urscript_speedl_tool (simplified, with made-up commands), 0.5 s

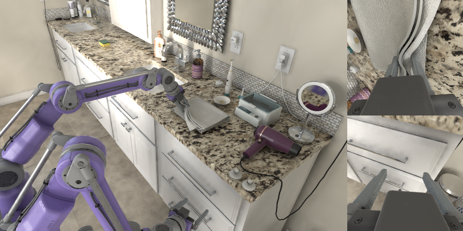R 91 824 563, 50 42 75, 83 0 -56, 80. L 64 690 1053, 42 86 29, -70 51 -50, 27. Camera 1618, 1 58 82, 100 -1 0

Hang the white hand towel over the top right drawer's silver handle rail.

right: speedl(in_tool([0.000, 0.000, 0.000, 0.00, 0.00, 0.00]), a=5)
right: rq_move(0)
left: speedl(in_tool([0.000, 0.017, 0.009, -0.01, -0.01, 0.01]), a=5)
left: rq_move(223)
